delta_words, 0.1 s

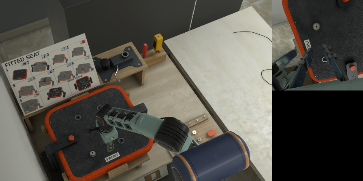R -82 1564 703, -1 100 0, -47 -1 88, 36. Base. Camera 1865, 3 84 54, 100 -3 0

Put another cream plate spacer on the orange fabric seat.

R right 51 up 5 away 15 tipright 1 B500500500
